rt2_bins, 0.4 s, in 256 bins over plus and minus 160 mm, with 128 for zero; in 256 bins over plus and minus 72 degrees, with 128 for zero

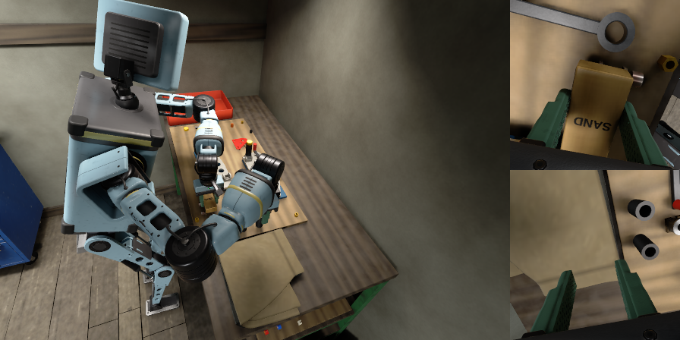R 439 -381 204, 1 0 -100, 2 100 0, 41. L 311 -149 53, -1 -1 -100, -100 -1 1, 49. Base. Camera 164 -874 903, 32 67 -67, 93 -35 9

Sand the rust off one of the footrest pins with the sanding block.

0 128 128 128 128 128 128 159 128 124 128 128 128 128 165 128 128 128
